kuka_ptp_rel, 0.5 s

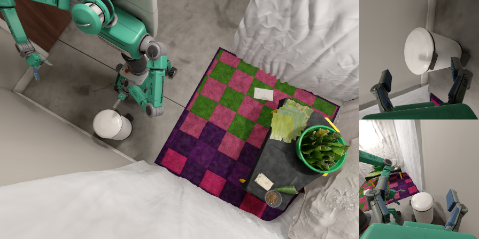R joints 140 53 5 111 51 -55 54, 482 -287 482, 31 95 -9, 89 -32 -32, 116. L joints 56 25 60 116 -17 79 46, 391 68 127, 79 -25 -57, -62 -32 -72, 116. Torso joints 79. Base. Camera 432 720 1610, -13 -10 -99, -53 85 -1

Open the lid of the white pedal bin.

R: PTP_REL {A1 0.05, A2 -0.03, A3 -0.01, A4 -0.02, A5 0.00, A6 -0.02, A7 0.07}
L: PTP_REL {A1 -10.95, A2 2.22, A3 11.54, A4 -2.96, A5 3.21, A6 -2.03, A7 26.47}
